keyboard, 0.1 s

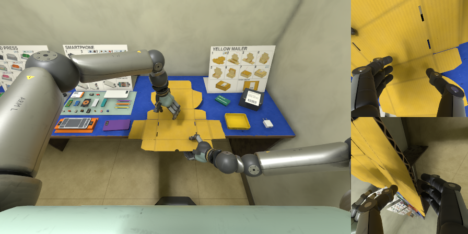R 76 625 297, -47 65 60, -16 60 -78, 50, tips 0 -35 145, 23 33 146, 0 33 146, -23 33 147. L -41 555 464, 13 99 2, -89 11 45, 73, tips 0 46 145, 23 -45 146, 0 -45 147, -23 -45 147. Base. Head 0 52. Camera 645, 0 79 61, 100 0 0

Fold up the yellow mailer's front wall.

R> a1 f2 x1 L> f11 s7 q5 j1
